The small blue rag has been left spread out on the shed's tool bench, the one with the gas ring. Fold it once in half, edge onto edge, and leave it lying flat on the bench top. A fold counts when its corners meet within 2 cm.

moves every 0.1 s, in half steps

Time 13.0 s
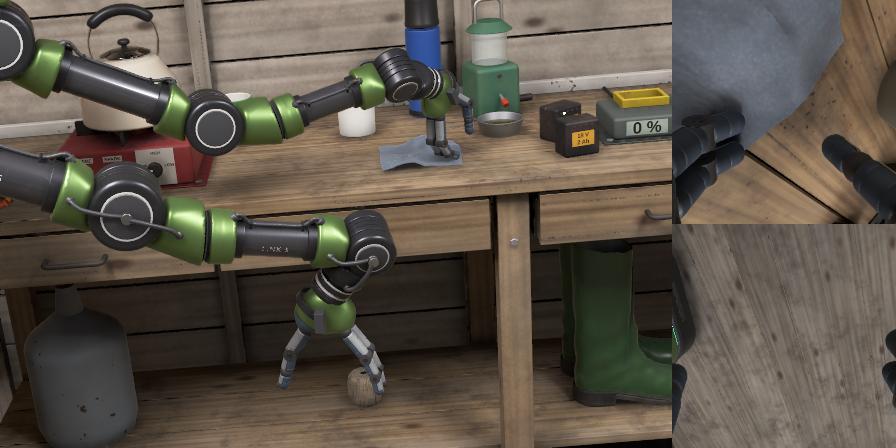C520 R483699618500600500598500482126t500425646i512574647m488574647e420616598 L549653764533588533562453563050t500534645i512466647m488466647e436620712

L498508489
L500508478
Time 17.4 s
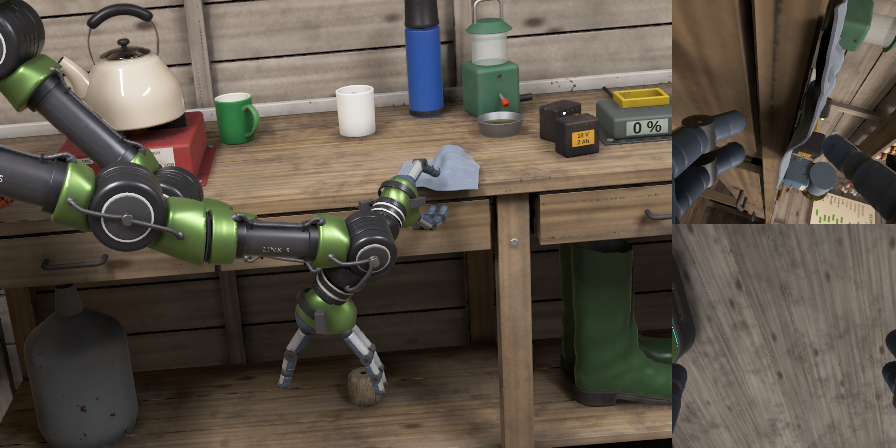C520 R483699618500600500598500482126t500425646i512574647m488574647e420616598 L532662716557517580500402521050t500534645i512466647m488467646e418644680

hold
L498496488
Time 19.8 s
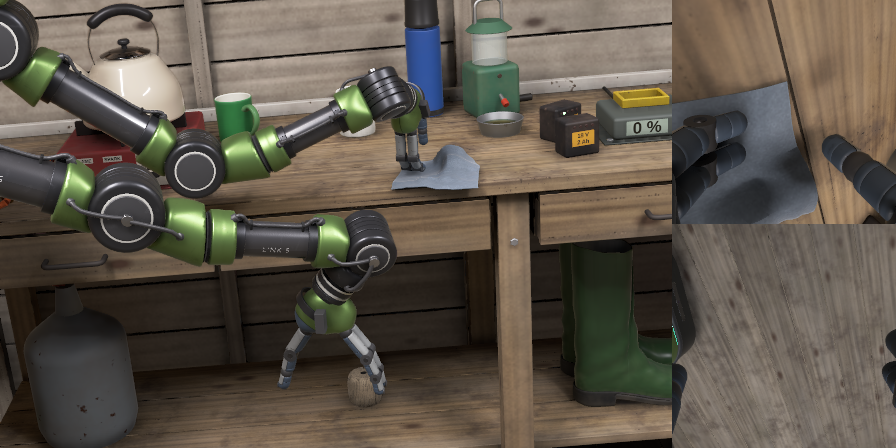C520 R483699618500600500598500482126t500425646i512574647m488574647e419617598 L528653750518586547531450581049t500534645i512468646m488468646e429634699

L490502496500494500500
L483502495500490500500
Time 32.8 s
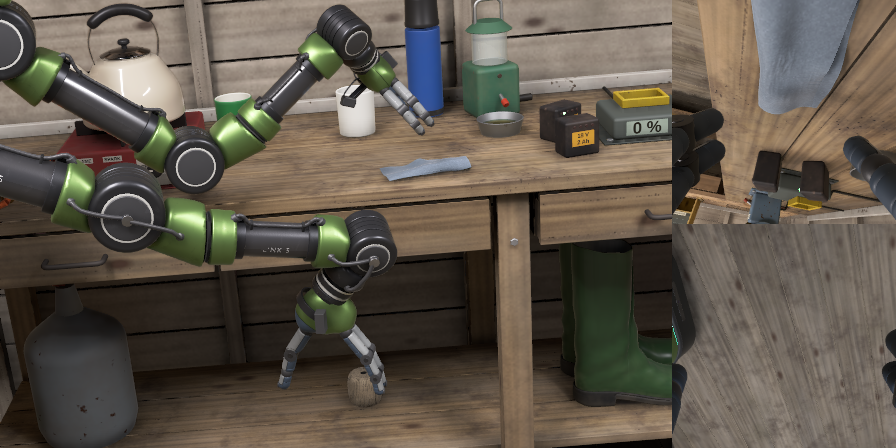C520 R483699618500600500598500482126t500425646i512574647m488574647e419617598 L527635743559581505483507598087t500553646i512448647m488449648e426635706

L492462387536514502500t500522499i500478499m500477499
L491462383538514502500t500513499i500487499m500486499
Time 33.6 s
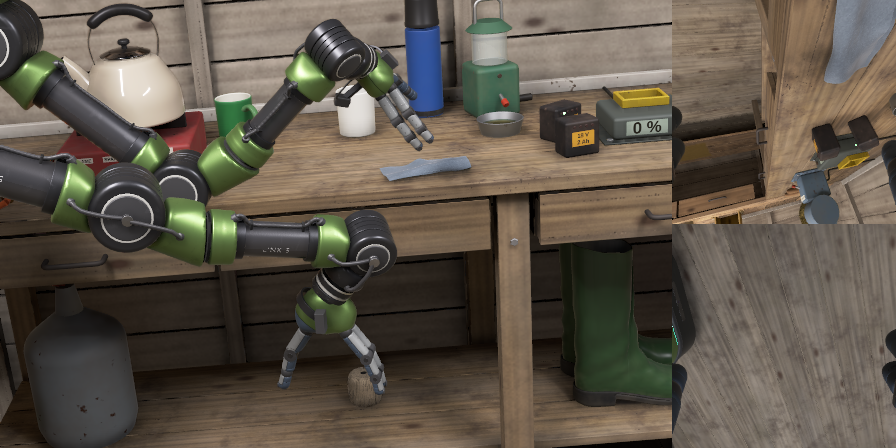C520 R483699618500600500598500482126t500425646i512574647m488574647e419617598 L525624709558577527497469595126t500575645i512426646m488426647e425639684

hold
hold
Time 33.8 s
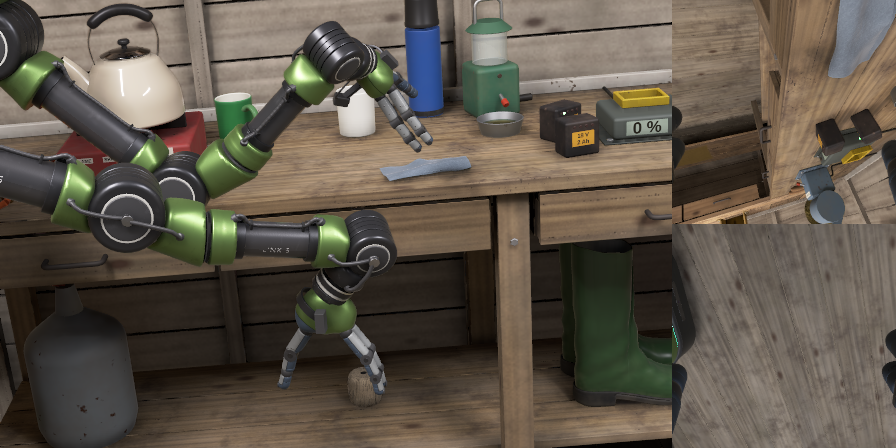C520 R483699618500600500598500482126t500425646i512574647m488574647e419617598 L525623707558576528498466594126t500575645i512426646m488426647e424639682

hold
L498498498
hold
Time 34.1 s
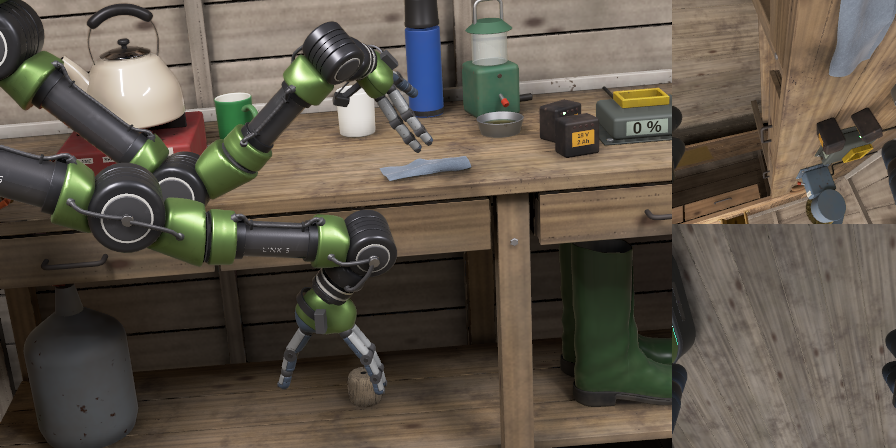C520 R483699618500600500598500482126t500425646i512574647m488574647e419617598 L525623706558576529498466594126t500575645i512426646m488426647e424639681

hold
hold
L503500509t500495500i500505500m500504500
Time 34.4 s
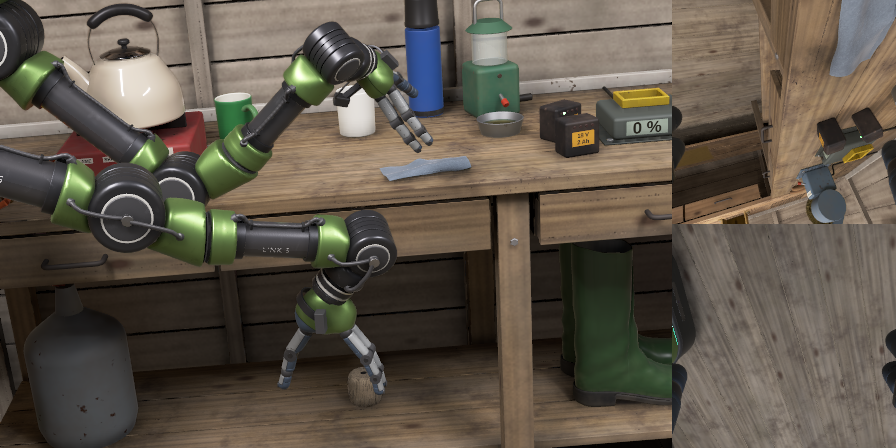C520 R483699618500600500598500482126t500425646i512574647m488574647e419617598 L525623706558576529498466594126t500575645i512427646m488426647e424639681

L508506524t500487500i500513500m500512500
L518514548500498500500t500488500i500512500m500511500
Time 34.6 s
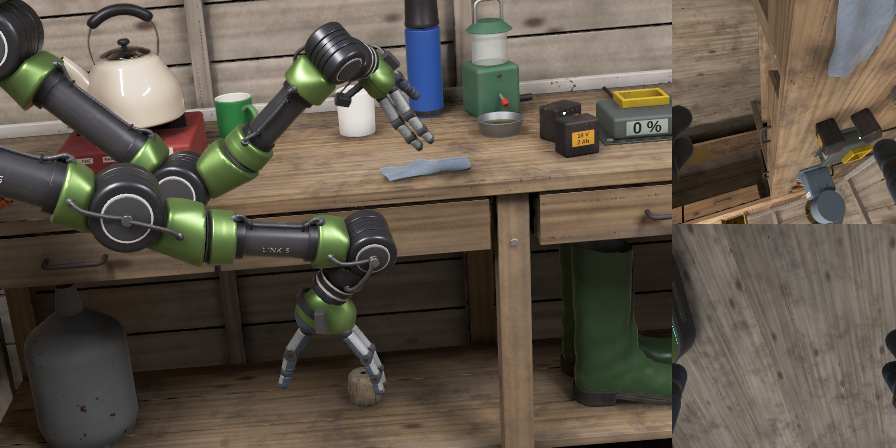C520 R483699618500600500598500482126t500425646i512574647m488574647e419617598 L526624708558576529498466594114t500566646i512436647m488434647e425639682

L527520569t500488500i500511500m500511500
L534526589t500488500i500512500m500511500
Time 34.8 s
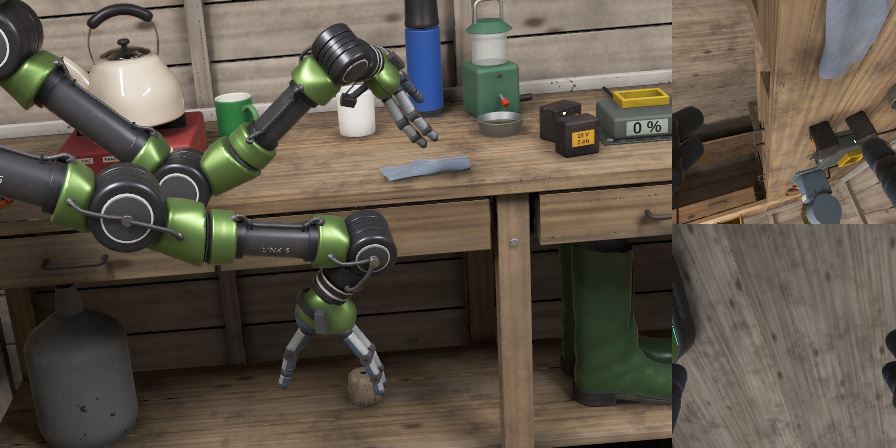C520 R483699618500600500598500482126t500425646i512574647m488574647e419617598 L529626714558576529498466594102t500560646i512441647m488440647e425638684

L540530600500496498500t500488500i500512500m500511500
L541530606t500495500i500505500m500510500
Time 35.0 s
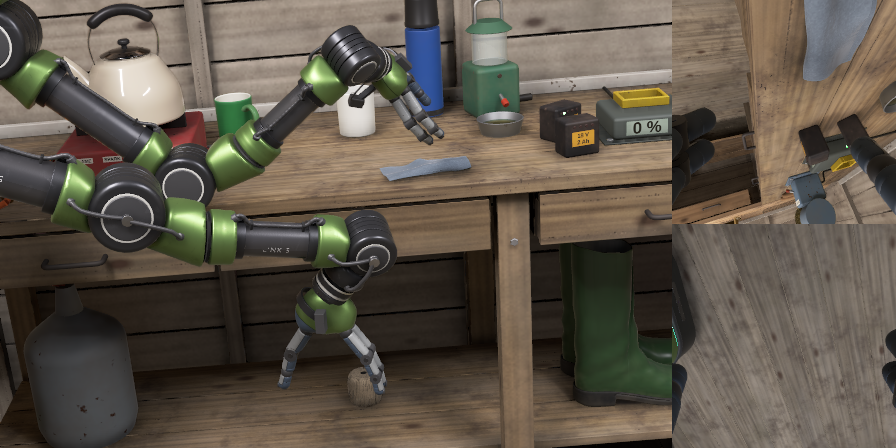C520 R483699618500600500598500482126t500425646i512574647m488574647e419617598 L532628722557576530497466594087t500552646i512449647m488447647e426637688

L543532606500496498500t500495500i500504500m500504500
L541532606500496500500t500499500i500501500m500499500
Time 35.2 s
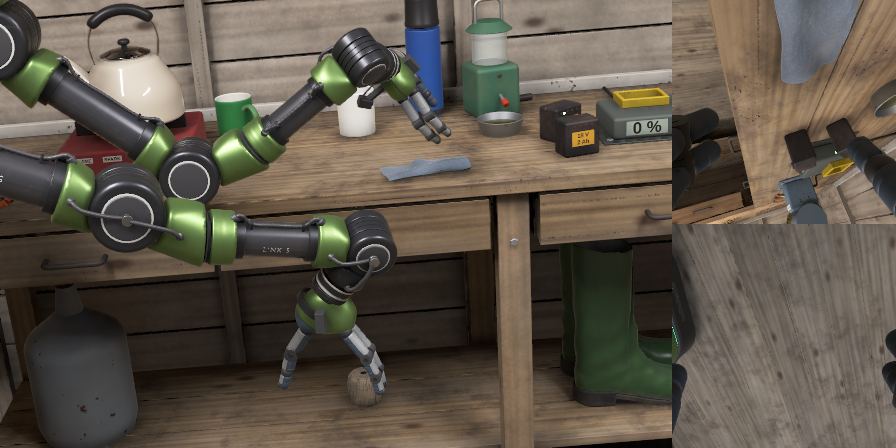C520 R483699618500600500598500482126t500425646i512574647m488574647e419617598 L536631731557576530496466594083t500551646i512450647m488450647e428636692

L541532606t500495500i500504500m500501500
L540534602500496500500t500499500i500501500m500502500
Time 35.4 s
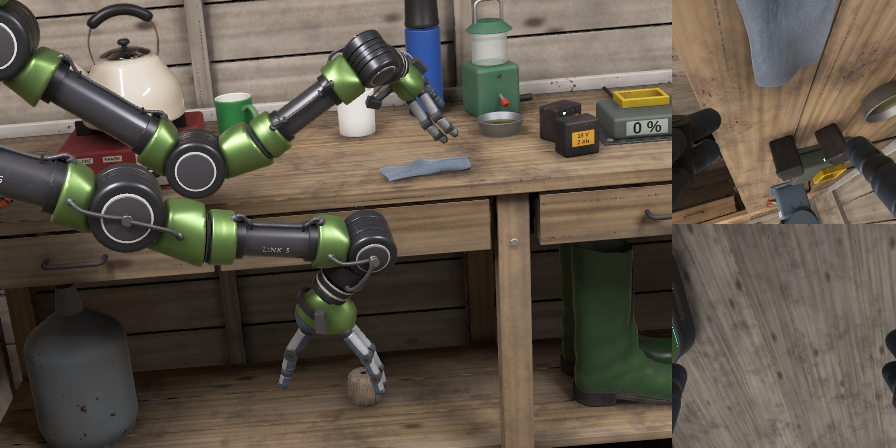C520 R483699618500600500598500482126t500425646i512574647m488574647e419617598 L540634740557576531495466594081t500549646i512452647m488450647e430633696

L535538595t500496500i500503500
L525544569t500501500i500500499
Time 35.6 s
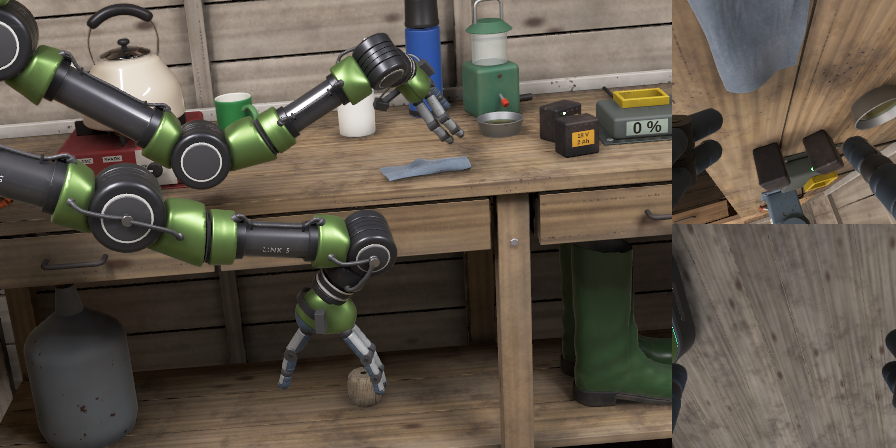C520 R483699618500600500598500482126t500425646i512574647m488574647e419617598 L542637746556577531494466594079t500548646i512452647m488451647e431631700

L513550543t500501500i500499500
L503550521i500499500
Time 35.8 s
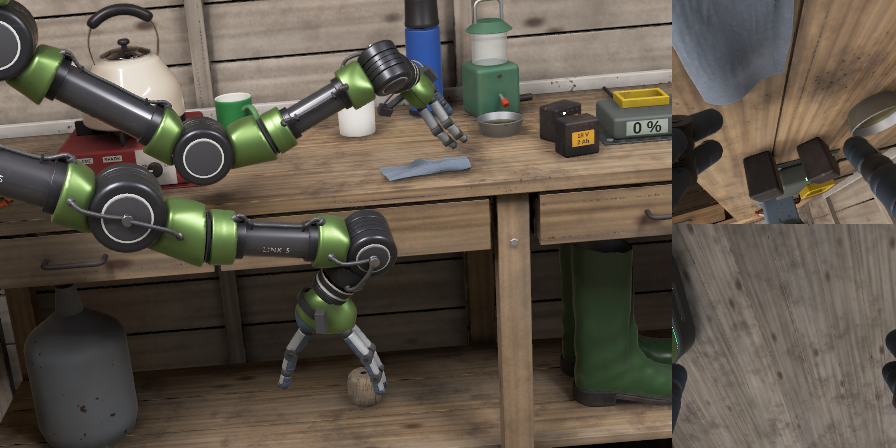C520 R483699618500600500598500482126t500425646i512574647m488574647e419617598 L544642751556577531494466594080t500549646i512452646m488451647e432630702

L498548510
L497540506
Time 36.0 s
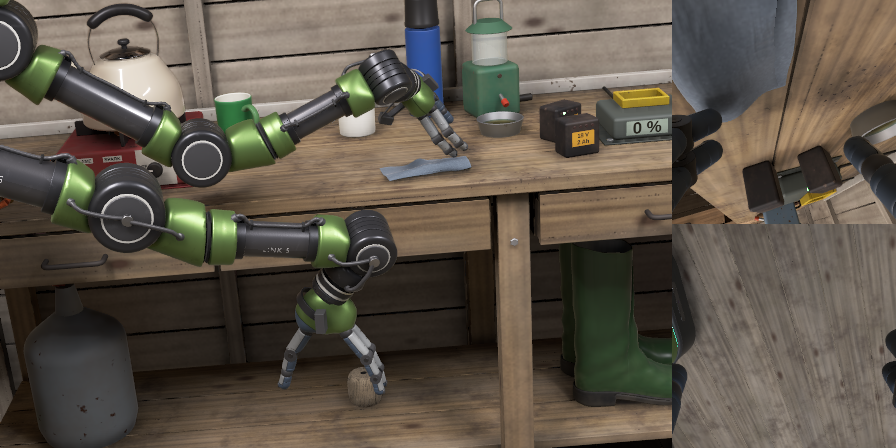C520 R483699618500600500598500482126t500425646i512574647m488574647e419617598 L544645752556576531494466594080t500549646i512452646m488451647e431631703

L497532506
L495524505
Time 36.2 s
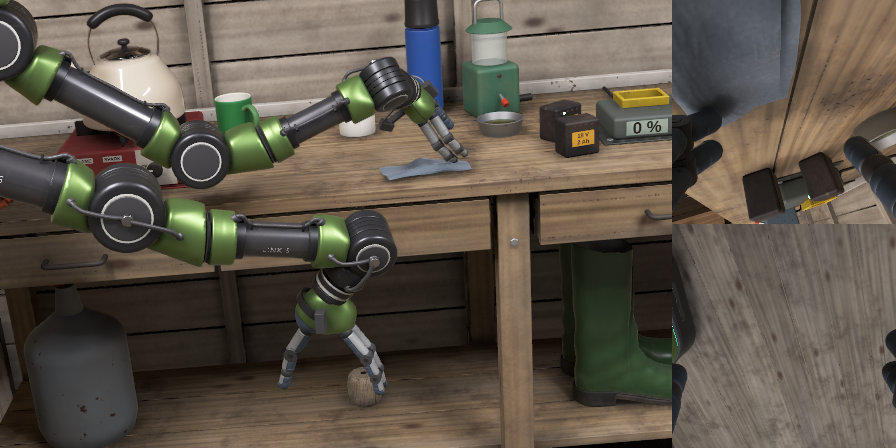C520 R483699618500600500598500482126t500425646i512574647m488574647e419617598 L544649752557576531494466594080t500549646i512452646m488451647e430631703

L495520503
L496512501
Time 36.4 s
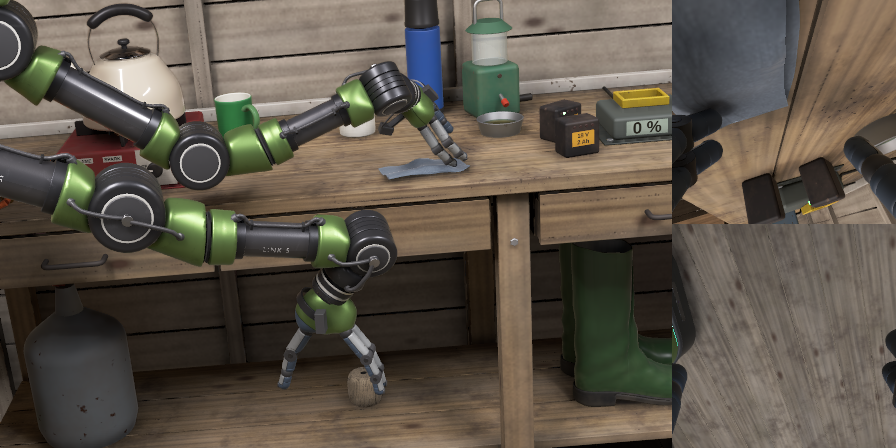C520 R483699618500600500598500482126t500425646i512574647m488574647e419617598 L544650753557576531494466594080t500549646i512452646m488451647e430632703

L498502500
L498486500
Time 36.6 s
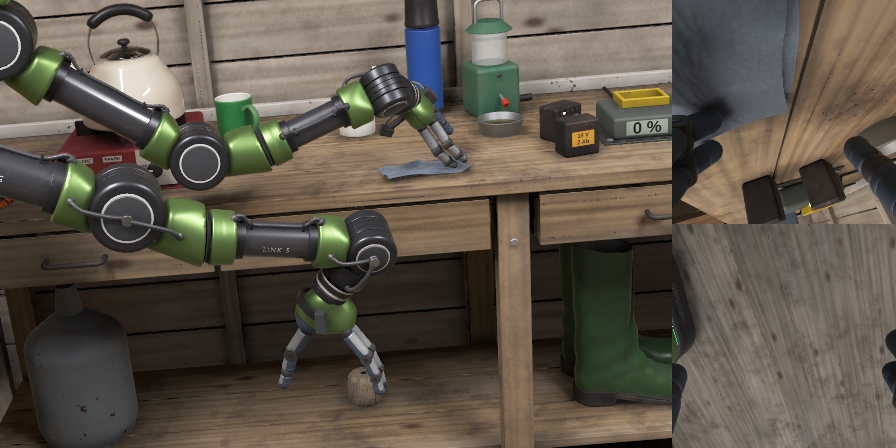C520 R483699618500600500598500482126t500425646i512574647m488574647e419617598 L544651753557576531494466594080t500549646i512452646m488451647e430632703

L498468500
L498446500
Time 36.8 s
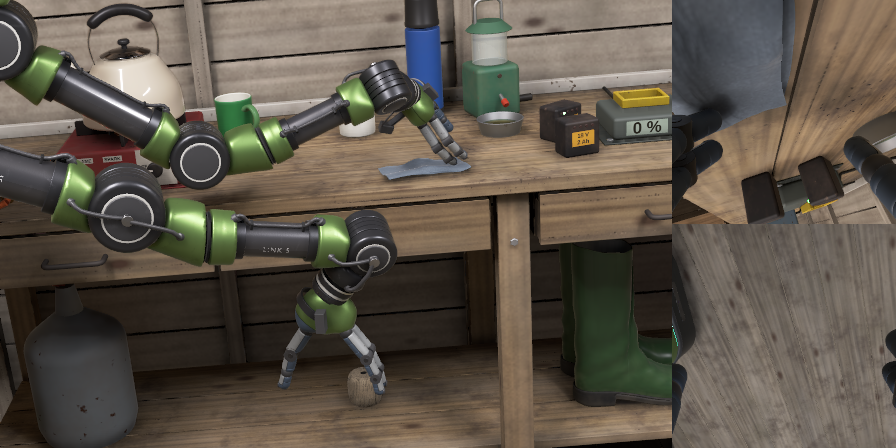C520 R483699618500600500598500482126t500425646i512574647m488574647e419617598 L544649753557576531494466594080t500549646i512452646m488451647e430632703

L496432497
L496444497
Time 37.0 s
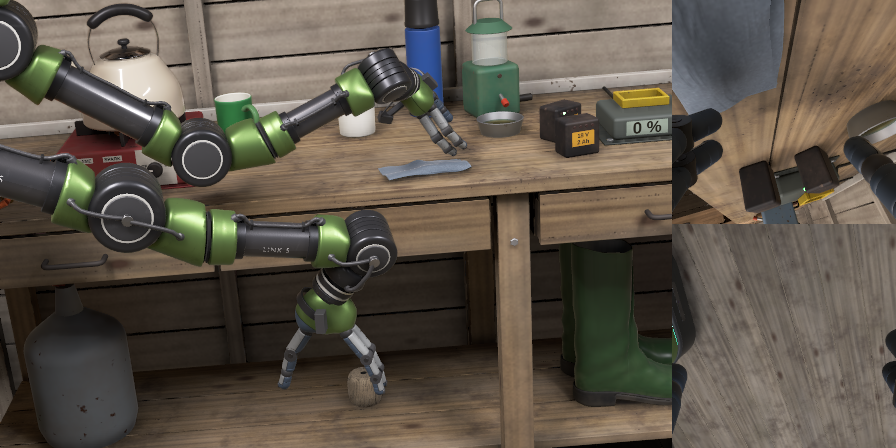C520 R483699618500600500598500482126t500425646i512574647m488574647e419617598 L544645753557576531494466594080t500549646i512452646m488451647e431630703

L496464497
hold
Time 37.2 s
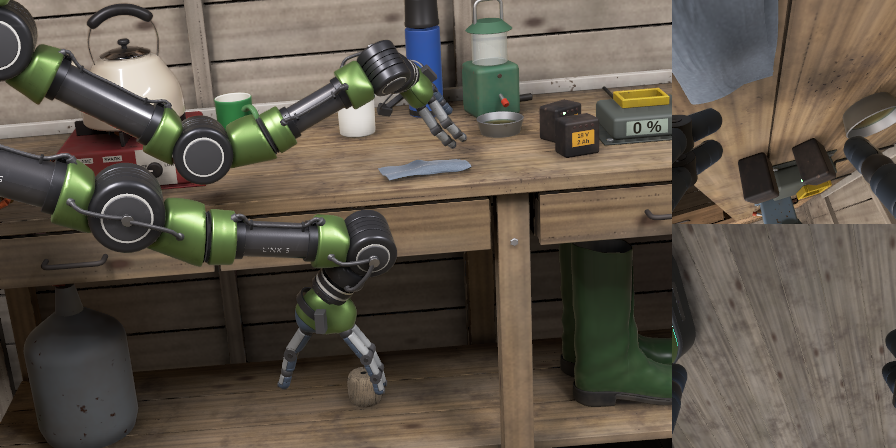C520 R483699618500600500598500482126t500425646i512574647m488574647e419617598 L544641753557576531494466594080t500549646i512452646m488451647e432630704

hold
hold
L494494489t500505500i500495500m500496500
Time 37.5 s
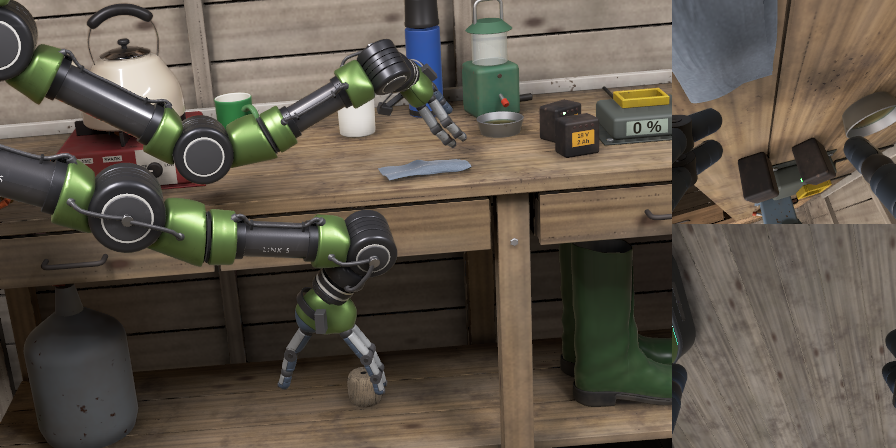C520 R483699618500600500598500482126t500425646i512574647m488574647e419617598 L544641753557576531494466594080t500549646i512452646m488451647e432629704

L489490478t500513500i500487500m500487500
L479480454t500521500i500482501m500481500
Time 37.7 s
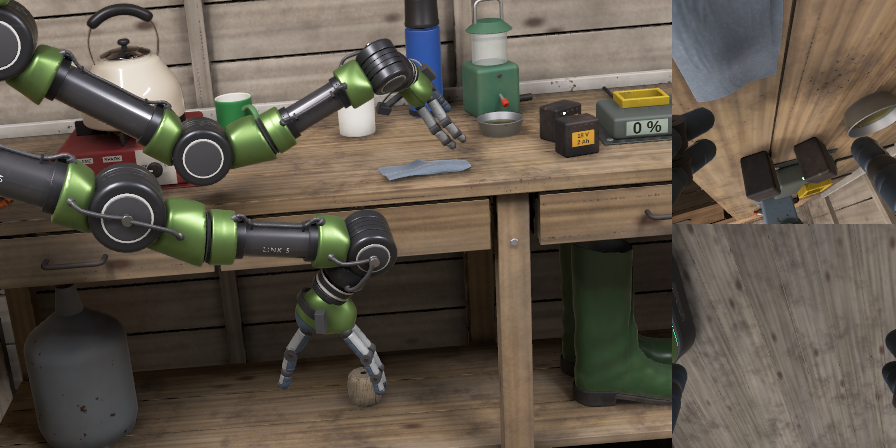C520 R483699618500600500598500482126t500425646i512574647m488574647e419617598 L543640752557576531494466594090t500554646i512447647m488447647e431630703

L471472430502502500500t500520500i500479500m500483500
L462464409m500487499
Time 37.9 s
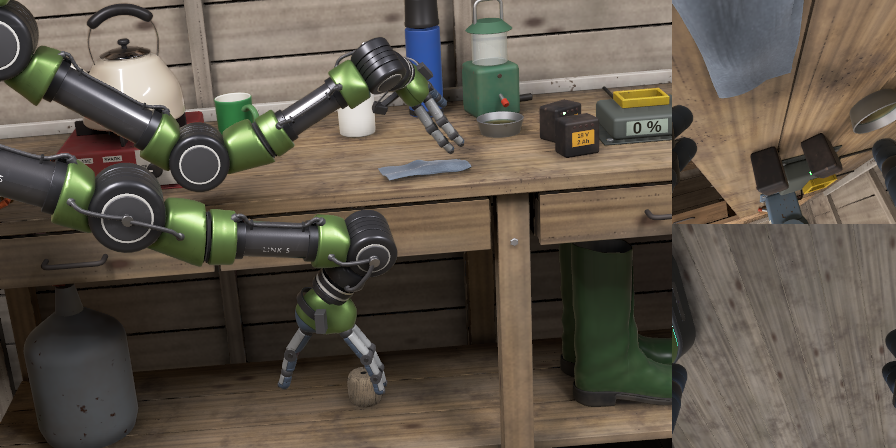C520 R483699618500600500598500482126t500425646i512574647m488574647e419617598 L541638745557576531494466594124t500572646i512429647m488432647e430632701

L456458396500504500500t500506499m500492499
L453456389
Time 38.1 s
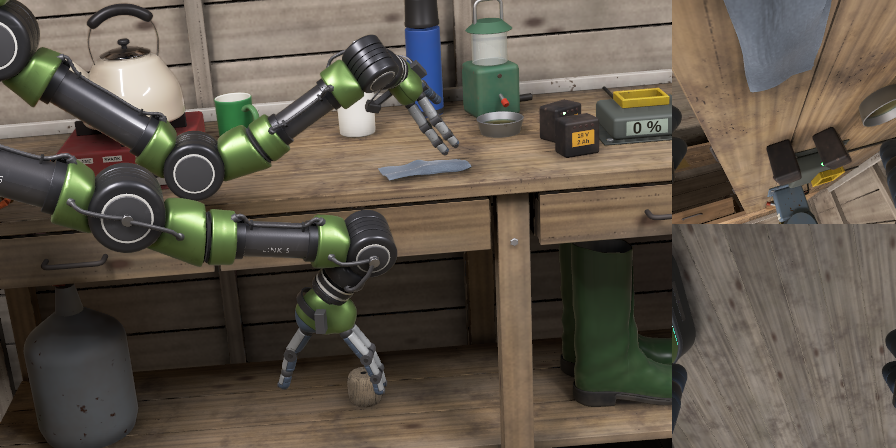C520 R483699618500600500598500482126t500425646i512574647m488574647e419617598 L537635737557576531495466594126t500574645i512426647m488426646e429634697

L452456387500504500500t500501500
L452456385500504500500
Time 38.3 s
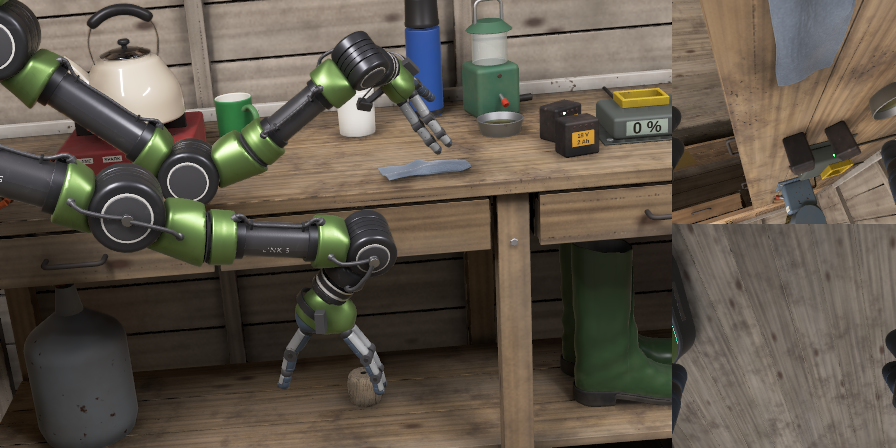C520 R483699618500600500598500482126t500425646i512574647m488574647e419617598 L534631728558576530496466594126t500575645i512426647m488426646e427636693

L454458387500504500500
L457458394
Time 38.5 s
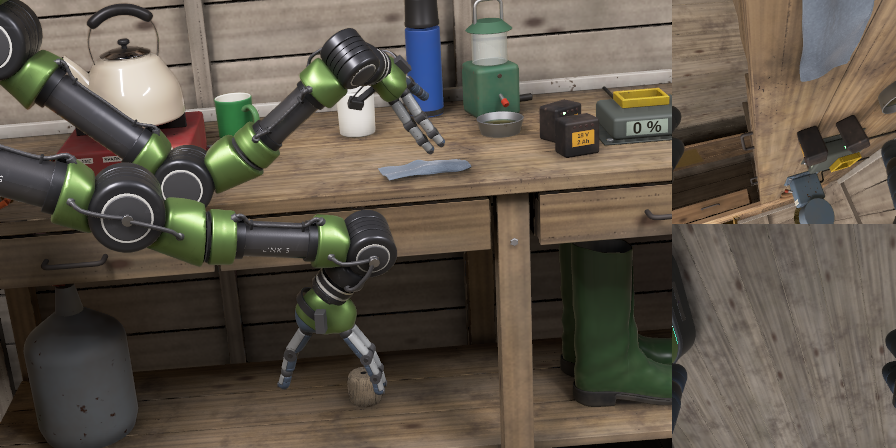C520 R483699618500600500598500482126t500425646i512574647m488574647e419617598 L530628718558576530497466594126t500575646i512426647m488426646e426638689

L461462404500502500500
L468470426500502500500
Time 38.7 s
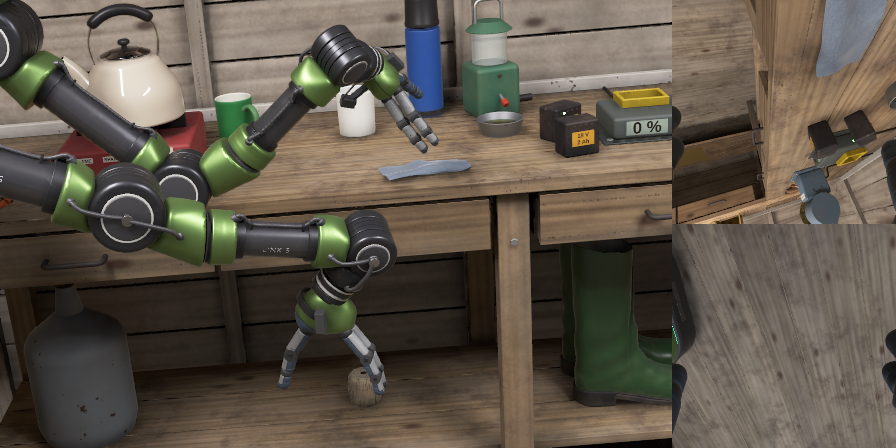C520 R483699618500600500598500482126t500425646i512574647m488574647e419617598 L527625711558576529498466594126t500575646i512426647m488426646e425639685

L476480447
L486488471
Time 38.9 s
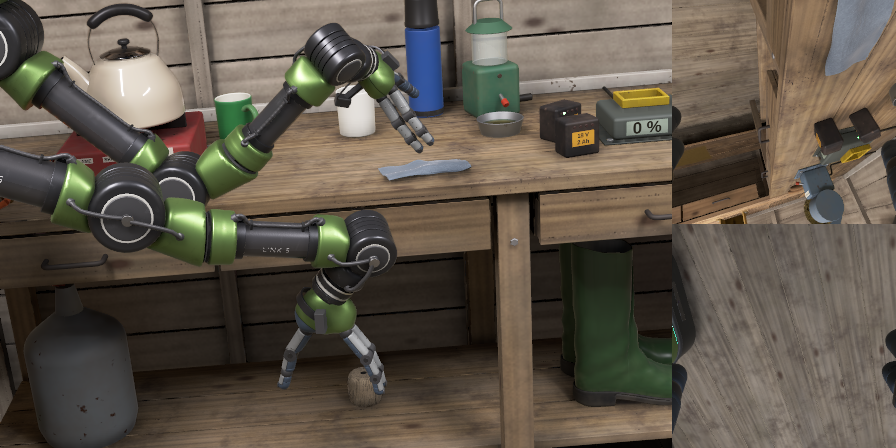C520 R483699618500600500598500482126t500425646i512574647m488574647e419617598 L525623707558576529498465594126t500575646i512426647m488426646e424639682

hold
hold
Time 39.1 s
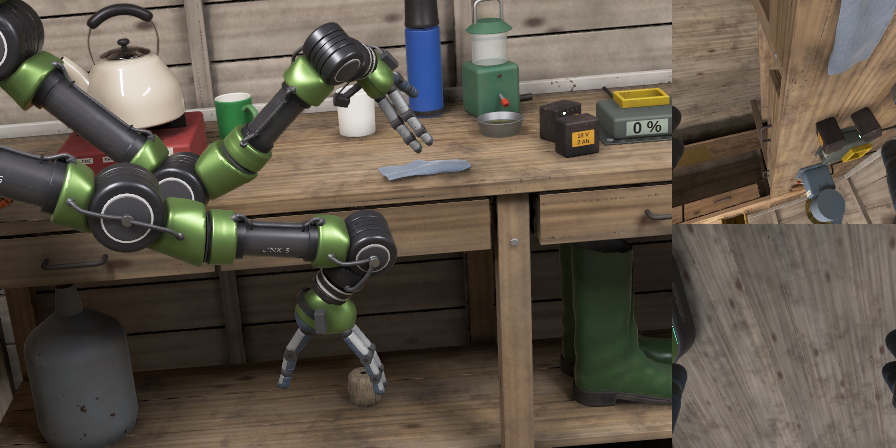C520 R483699618500600500598500482126t500425646i512574647m488574647e419617598 L525623706558576529498466594126t500575646i512426647m488426646e424639681

hold
hold
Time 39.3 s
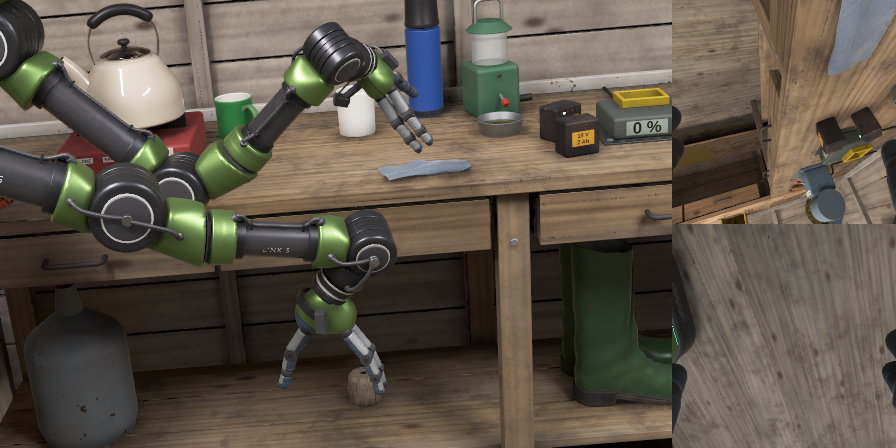C520 R483699618500600500598500482126t500425646i512574647m488574647e419617598 L525623706558576529498466594126t500575646i512426647m488426646e424639681

hold
hold
